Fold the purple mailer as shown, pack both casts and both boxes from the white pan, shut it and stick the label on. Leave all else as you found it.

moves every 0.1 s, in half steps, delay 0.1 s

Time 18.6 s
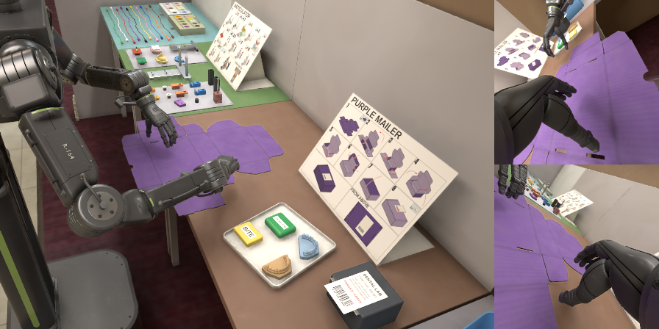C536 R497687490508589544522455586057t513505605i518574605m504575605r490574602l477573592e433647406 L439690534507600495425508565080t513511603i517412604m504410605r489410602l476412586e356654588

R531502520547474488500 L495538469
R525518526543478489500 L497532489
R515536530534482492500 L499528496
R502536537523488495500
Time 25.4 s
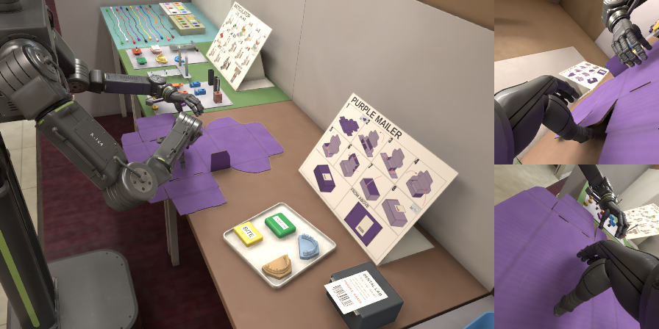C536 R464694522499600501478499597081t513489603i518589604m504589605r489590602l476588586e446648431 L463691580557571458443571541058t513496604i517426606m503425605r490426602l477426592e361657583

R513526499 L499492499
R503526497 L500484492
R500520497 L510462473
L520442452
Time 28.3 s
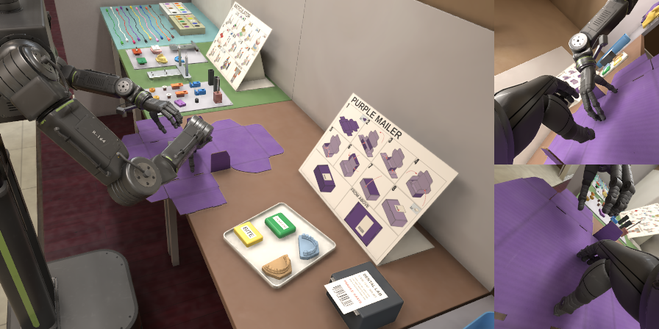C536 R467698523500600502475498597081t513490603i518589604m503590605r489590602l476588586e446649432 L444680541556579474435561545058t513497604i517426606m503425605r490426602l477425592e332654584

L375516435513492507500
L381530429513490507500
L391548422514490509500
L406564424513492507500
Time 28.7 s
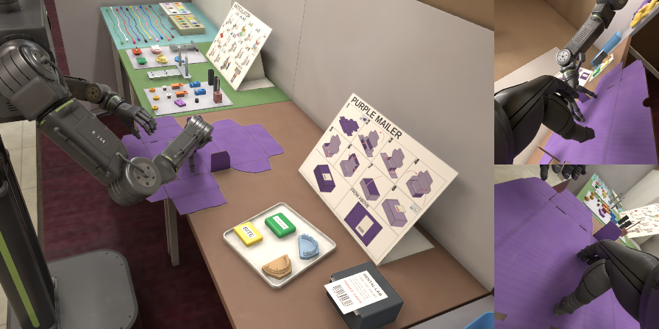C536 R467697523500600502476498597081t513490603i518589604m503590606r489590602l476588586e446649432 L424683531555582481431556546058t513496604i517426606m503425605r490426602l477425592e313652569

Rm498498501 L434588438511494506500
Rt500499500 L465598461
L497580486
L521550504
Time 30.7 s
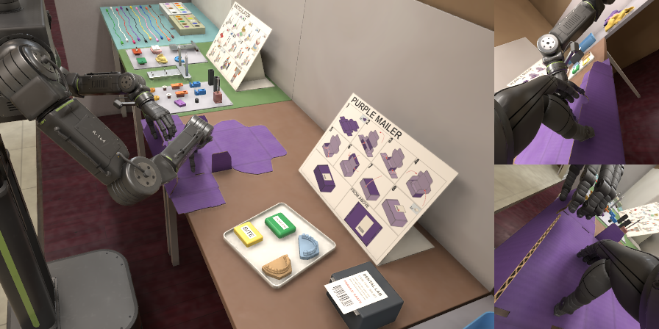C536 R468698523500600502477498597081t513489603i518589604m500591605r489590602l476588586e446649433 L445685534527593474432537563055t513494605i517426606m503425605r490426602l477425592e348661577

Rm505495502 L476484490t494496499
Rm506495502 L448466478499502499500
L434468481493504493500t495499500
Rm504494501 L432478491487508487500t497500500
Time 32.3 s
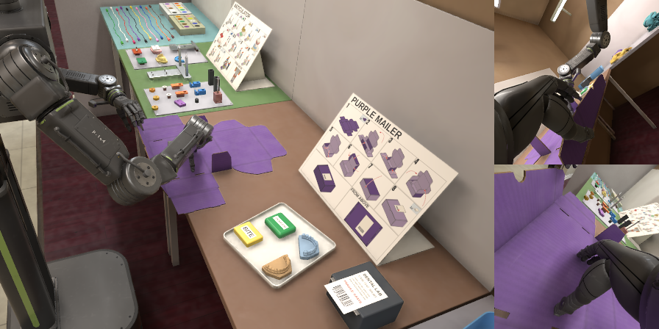C536 R467698523500600502476498597081t513490603i518589604m504589605r489590602l476588586e446649432 L415685550545573449452568555057t512496604i517426606m503425605r490426602l477425592e316649578

L500500500
L500500500
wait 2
Rm499495501
hold
L510498507500504500500
Rm499495502 L525496520500508500500
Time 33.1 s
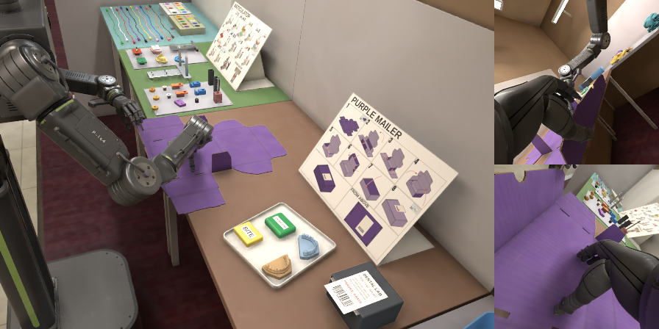C536 R467698523500600502476498597081t513490603i518589604m504589605r489590602l476588586e446649433 L415685551545573449452568555057t512496604i517426606m503425605r490426602l477425592e317649578

L542496534500512500500
Rm499495502 L552496544500514500500
L562490537500516500500
L573480521500520500500
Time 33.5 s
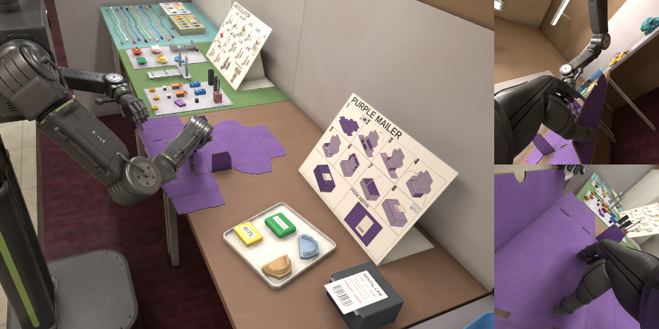C536 R467698523500600502476498597081t513490603i518589604m504589605r489590602l476588586e446649433 L421685556542573446455568558057t513496604i517426606m503425605r490426602l477425592e326652583

L582472492500522500500
L585470464500526500500
L576478434504526501500
Rm498496501 L558488410510528504500t498497500
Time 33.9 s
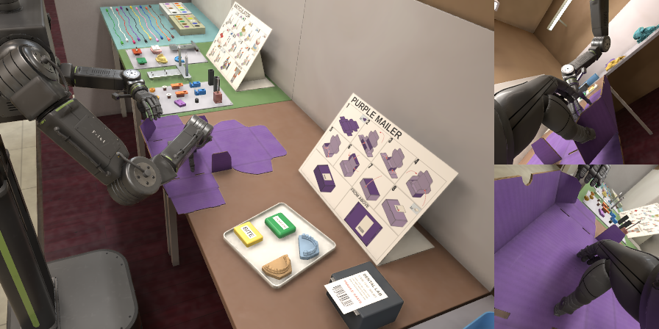C536 R467698523500600502476498597081t513490603i518589604m504589605r489590602l476588586e446649432 L433681555535573441463569563059t513498604i517426606m503425605r490426602l477425592e342655586

L534502397515526507500e566508499
L508512397518526507500
Rm498496502 L488520408518522507500t499496501
L474522425516520504500
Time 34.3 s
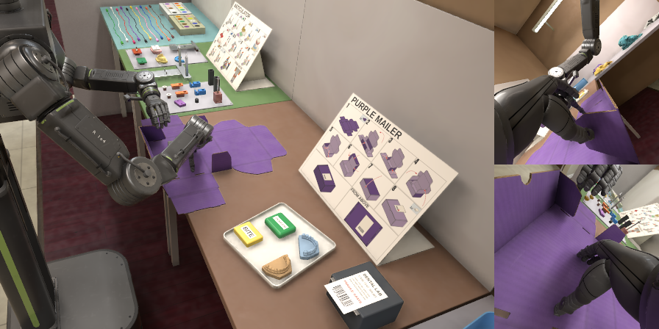C536 R467698523500600502476498597081t513490603i518589604m503589605r489590602l476588586e446649433 L438681540523578442470562572058t511496604i517426606m503425605r490426602l477425592e351656585

L474520447511514503500t501497501
L481514469t501498500
R499488496500502500500t500510501i500491501m500493500r500494500l500496502 L500502500508500503500t502506500i500493500m500494500r500493500l500493497
R500448494508504503500i500485501m500488500r500488500l500492504 L525488531518488507500t502515499i500490500m500488500r500490500l500491496
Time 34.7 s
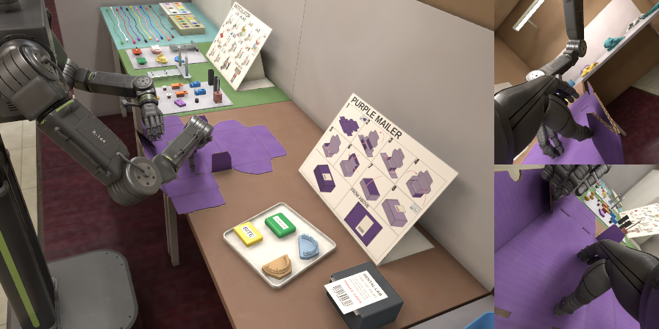C536 R467698523500600502476498597081t513490603i518589604m503590605r489590602l476588586e446649432 L434685532518582446474557578056t511494605i517426606m503425605r490426602l477425592e351656585

R500408486520504506500t500510501l500492504 L549484553527482510500t502520497i500487499m500486500r500488500l500488494
R496382473528506506500t500507501i500495500r500490500l500494503 L567490555528480512500t502517495i500491498l499490495
R486384446532506507500t500505500i500498500m500495500r500496500l501495502 L577500548525482509500t501508497r500494500
R480402416535506507500t500510501i500495501m500498500r500496500 L584508541523484509500t499500500r500496500
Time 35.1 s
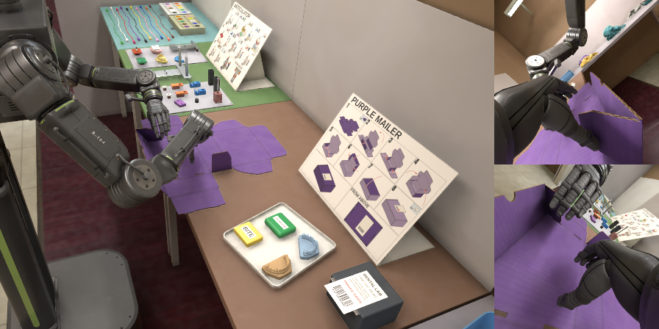C536 R467685521498599512478488597063t513501604i518575605m503578605r490577602l476579590e446646424 L442683539517589458465545582080t514514602i518412605m503411606r489413602l477415587e357654589

R472422394535506507500t501524499i500487500m500494500l500498501 L575512528524486510500t499496501
R459440381535506507500t500504500i500498500m500499500 L554512509527486513500t499496502
R440460385535504507500t500494500i500504500m500499500 L528516492530486516500
R418480396532504507500t499487500 L514516480534486517500
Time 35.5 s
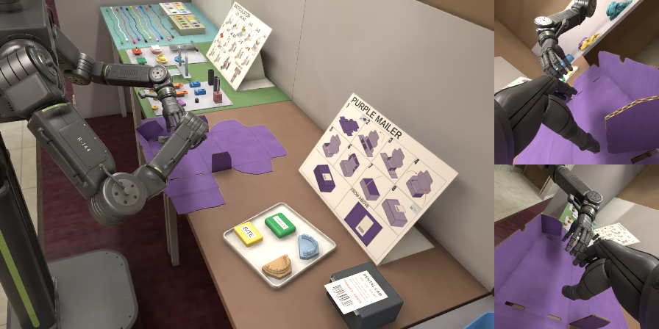C536 R463673506495595530482469593043t513515605i518568606m503574605r490575602l477577591e438641402 L453686544514595471457532584080t512511603i517415605m503411606r489410602l476413586e366652589

R399496408532504507500i500504500 L507516476534486517500
R389506415532504507500 L509516475534486517500
R396520425534504506500 L509524475531486517500
R414538433534504506500 L509536477528488514500
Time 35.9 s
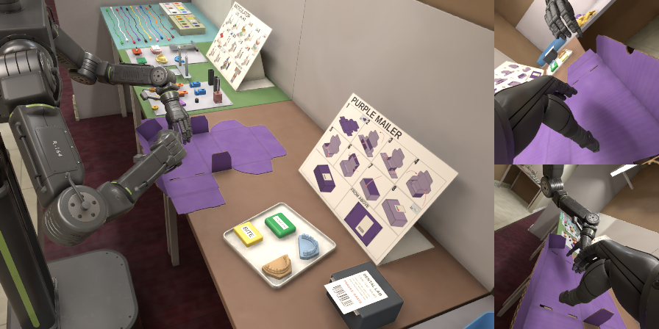C536 R449672492493588547486452587057t512505605i518574606m503574605r490575602l477576591e423634385 L454689541506599489448513585080t512511603i517415605m503411606r489410602l476413586e372652587

R451562450535506505500 L504542482520490512500
R490586470535508505500 L503540489
R513584487530508505500 L499536496
R516560499520506503500 L499534499
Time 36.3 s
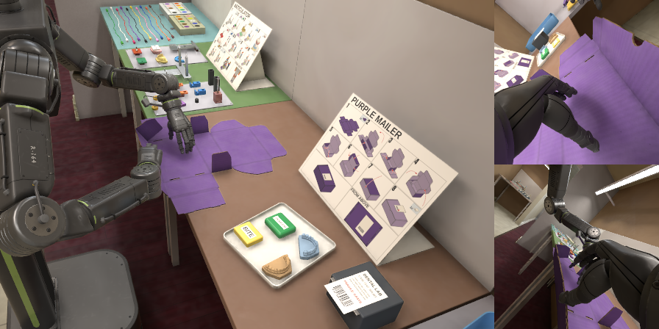C536 R442681485492577563489437577057t512504605i518574606m503574605r490575602l477576591e407642386 L455695538500600499444501583080t512511603i517415605m503411606r489410602l476413586e375653584

R507530501 L499528501
L497518500501500499500
hold
hold
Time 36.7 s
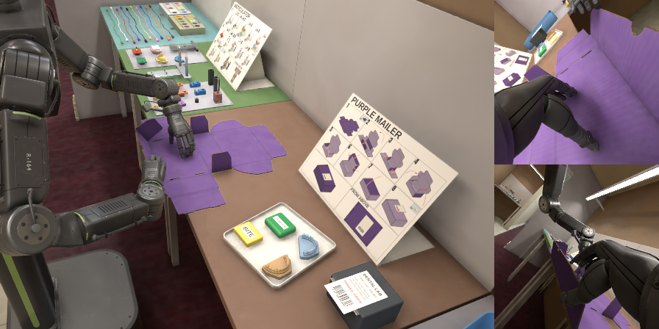C536 R443686485492573568492432572057t512504605i518574606m503574605r490575602l477576591e404646389 L455698538501600499443501582080t512511603i517415605m503410605r489410602l476413586e374654584

hold
Li501495499
hold
Lt501500500
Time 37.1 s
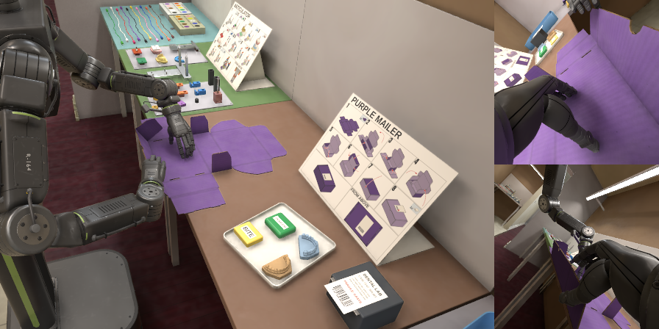C536 R443686485492573568492432573057t512504605i518574606m503574605r490575602l477576591e404646389 L455698538502600499443502582080t512511603i518411604m503411605r489410602l476413586e374654584

Li500499500
Lm500499501
hold
R523496506500498500500
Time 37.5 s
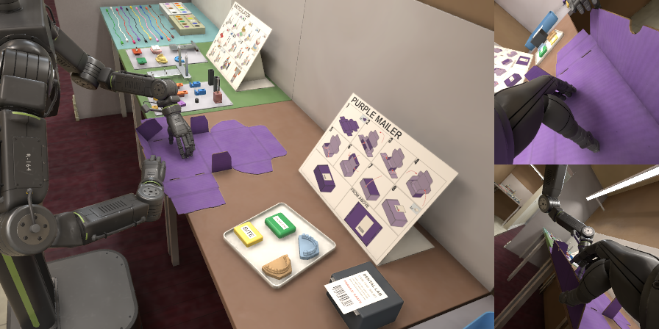C536 R443686485492573568492432573057t512504605i518574606m503574605r490575602l477576591e404646389 L455698538502600499443502582080t513511603i518411604m503410605r489410602l476413586e374654584

R555488516500494500500
R576478535500486500500 Lm500499502
R577468553500480500500
R559462571500476500500
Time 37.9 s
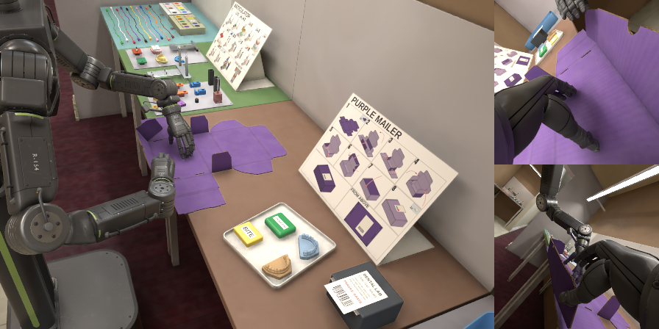C536 R452684489488573567488432572058t513504605i518574606m503574605r490575602l477576591e413648394 L455698538502600499443502582080t513511603i518411604m503410605r489410602l476413586e374654584

R536464588500474500500
R505474599496474499500
R475488603489472497500t499503500e566516570
R449504594483474494500t499504500e552510559
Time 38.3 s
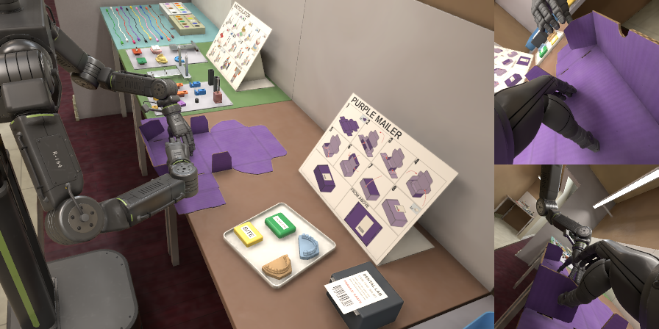C536 R455680503479574564477433571060t513502605i518574606m503574605r490575602l477576591e425652405 L455698538502600499443502582080t513511603i518411604m504410606r489410602l476413586e374654584

R431516578482474493500
R427524554483478491500t500504500 Lm499500500
R430526532487482493500 Lt499500500
R448522515490486496500
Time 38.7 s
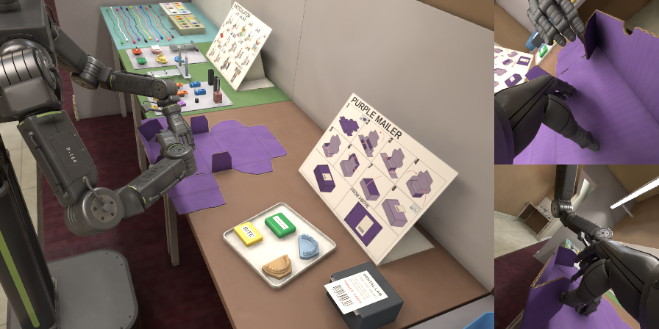C536 R444683514475581553466441573057t512505604i518574606m503574605r490575602l477576591e429653411 L455698538502600499443502582080t513511603i518411604m504410605r489410602l476413586e374654584

R469514505494492497500
R504500499490500496500
R544484493480510491500t501502500i500501500m500499500
R575478494473514487500t501505500i500495500m500495500r500495500l500495500
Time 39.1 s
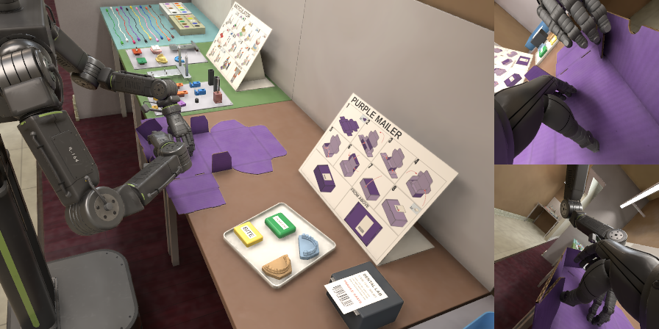C536 R443684514476584548463446575055t512507604i518574606m503574605r490575602l477576591e431653411 L455698538502600499443502582080t512511603i518411604m503410605r489410602l476413586e374654584

R595484502472514486500t501505500i500491500
R603494511473510487500t500505500i500495500m500495500l500495500
R606500517476508490500t500504500i500496500m500495500r500495500l500495500
R607492510475508491500t500509500i500493500m500490500r500490500l500490500 Lm500500502
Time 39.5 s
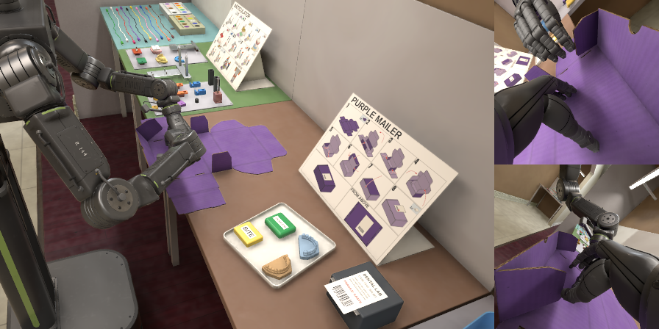C536 R458683514484592537464460585044t513512604i518568606m503568605r490569602l477570592e440649416 L455698538502600499443502582080t512511603i518411604m503410605r489410602l476413586e374654584

R606476497470506495500i500491500m500491500l500492500
R606462486467506498500t501510499i500493499m500498499 Lt500499500
R608456481465504498500t500499500m500498500l500498500
R612460489466504500500t500503500i500497500m500496500r500496500l500496500e573434552
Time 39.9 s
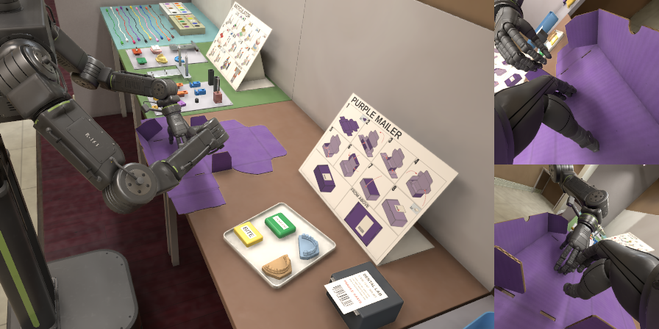C536 R475679513487597522466475591027t513521604i518559605m503562605r490560602l477562592e449643423 L455698538502600499443502582080t512510603i518411604m504410606r489410602l476413586e374654584

R613466498466504500500t500510498i500493499m500496500e577422565 Lm499501501
R593476504472504500500t502526491i500486496m500493497e566428559 Lt501500500
R562484504t500499500i500499500m500499500
R530492502490502498500t499493502i500504501 Lt501499500
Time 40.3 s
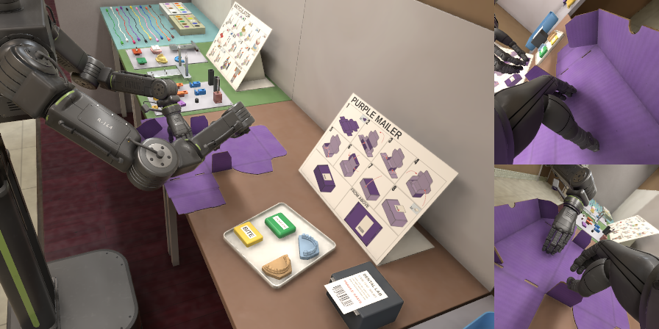C536 R490675513487599506468490594004t514536600i518549603m503555604r490557602l476559592e459632431 L455698538502600498443502582080t513510603i518411604m504410605r489410602l476413586e373654584

R510496499m500501502
Lt500498500
Lt500498500
Lt500498500
Lt500498501
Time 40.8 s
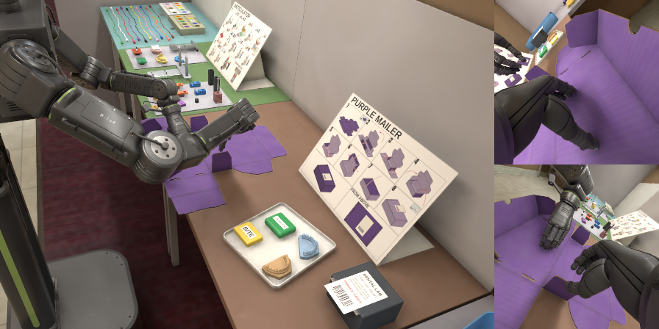C536 R491675513487599505468491594021t512523604i518556605m503556605r490557602l476558592e460631432 L455698538502600499443502582080t513508603i518411604m503410605r489410602l476413586e373654584

Lt500498500m499501500
hold
Lt500498500
Lm500502501
R500500500
hold
hold
Lm500502502
R499500499
hold
Lt500498501
Lm499503502
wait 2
Lt500499500
hold
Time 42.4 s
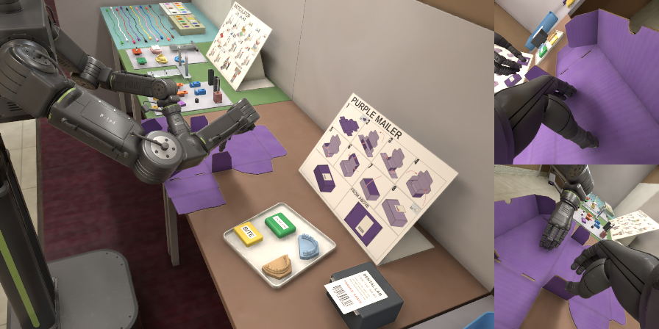C536 R491675512487599505468491594021t512523604i518556605m503556605r490557602l476558592e460631432 L455698538502600499443502582080t513507603i518411604m503410605r489410602l476413586e374654584

hold
hold
hold
hold
hold
hold
hold
hold
hold
hold
Lm500502501
hold
hold
hold
hold
hold
hold
hold
Lm499503501
hold
hold
hold
Lm500503501
hold
hold
hold
Lm500503502
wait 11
R497526500t500505500i500496500m500494500r500494500l500495500
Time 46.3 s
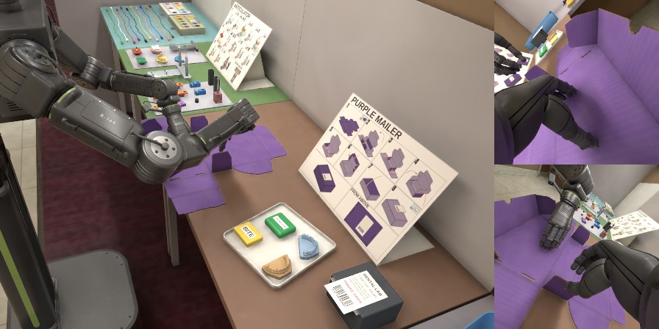C536 R491675512487599505468491594021t512523604i518556605m503556605r490557602l476558592e460631432 L455698538502600499443502582080t513507603i518411604m503410605r489410602l476413586e374654584

R496550499
R493558499r500494500l500495500
R496546499t500504500i500496500m500494499r500494500l501495500
R497532500t500504500i500496500m500494499r500494500l501495500 Lm499503502
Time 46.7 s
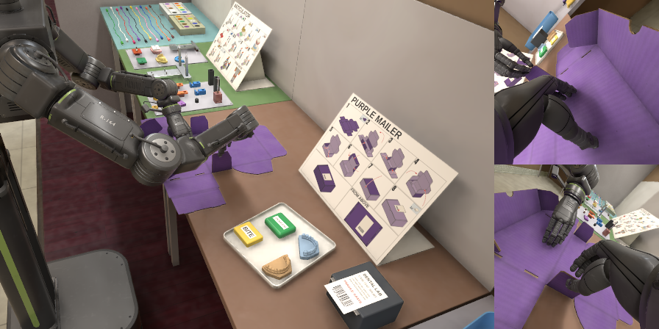C536 R491682512487599505468491594011t512527604i518552605m503550605r490550603l476553592e459634433 L455698538502600499443502582080t513507603i518411604m504410605r489410602l476413586e374654584

R499524499t500504500i500496500m500495500r500494500l500495500
R500516500t500504500i500496500m500495500r500494499l500495500
Rt500504500i500496500m500496500l500495500
Rt500499500i500496500r500499499l500496500
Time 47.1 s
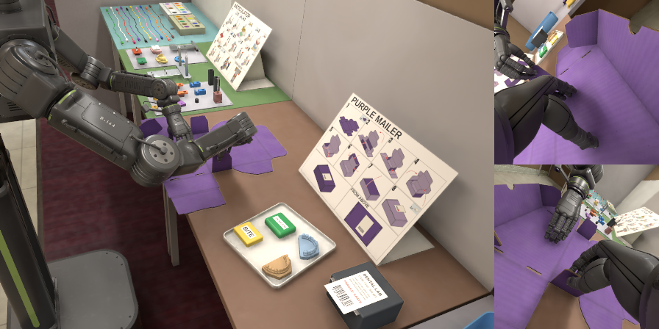C536 R490685512487599505468491594003t512530605i518547605m503544605r489544602l477546592e458635434 L455698538502600499443502582080t513507603i518411604m503410606r489410602l476413586e374654584

Ri500495500m501500500
Rt500503499i500497500m500499500l500498500
R497500500500502497500t501510498i500499499l500497500 Lm500503501
R487498498504502484500t501514496i500497498m500497499r500499500
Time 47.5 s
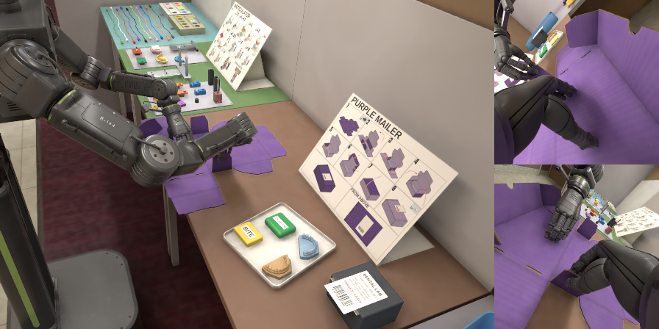C536 R491685512488599505468491595001t512530605i518543605m503543606r489544602l476544592e458635434 L455698538502600499443502582080t513507603i518411604m503410606r489410602l476413586e374654584

R475494494510504470500t502516495i500496498m500496498l501499500
R463494488513504459500m500495497r501498499l503497499
R455492485516504454500t502515495m500494497r501497499
R452496482518504452500
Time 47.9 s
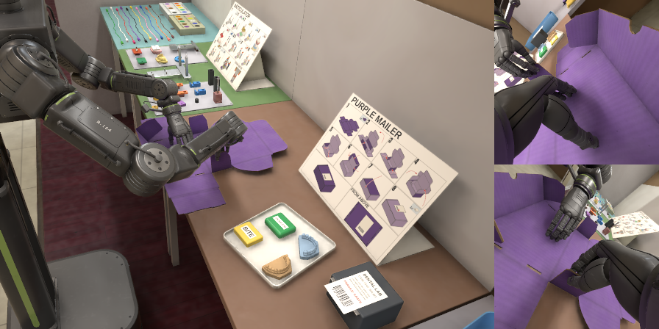C536 R487684511506599510469492595000t512531605i518542604m503543605r490545602l475544593e455636424 L455698538502600499443502582080t513507603i518411604m504410605r489410602l476413586e374654584

R449500482519504451500
R448506481519504451500l504497499
R446512482516504454500 Lt500499500m497503502
R451518484
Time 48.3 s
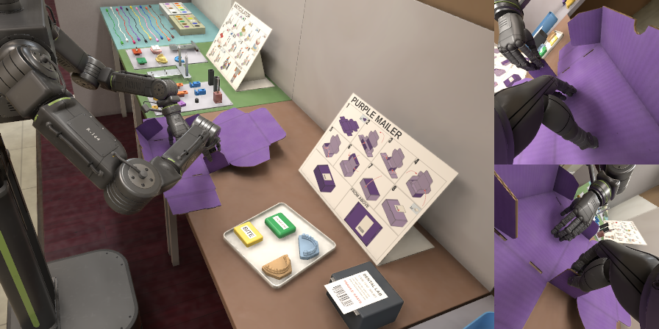C536 R481684509532593518469492595000t510531605i518542604m502543606r490544602l475544593e448638412 L455698538502600499444502583080t513507603i518411604m505410605r489410602l476413586e374654584

R456526487506500489500
R466534488501500504500t507515495m501495498l504496498 Lm496503501
R475544491497500511500 Lm496503501
R482552493496500516500t510515495
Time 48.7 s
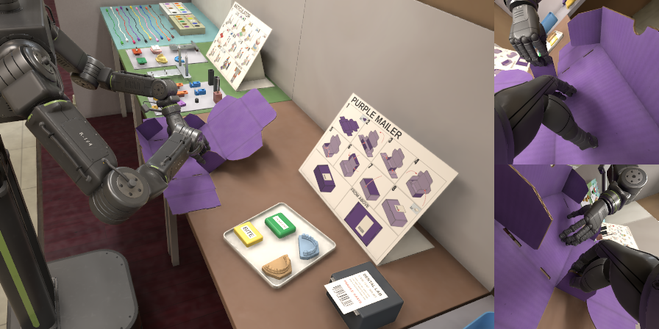C536 R476687507536591520468491595000t508531604i518542604m503543605r490544602l477544592e445639408 L455698538502600499444502583080t513507603i518411604m505410605r489410602l476413586e374654584

R489556494496500516500t510516495r500498499l501497499 Lm496503501
R493552496i499498499 Lm495503501
R499540499499500507500t502513495i499497499l499500500
R497528500 Lt501499500
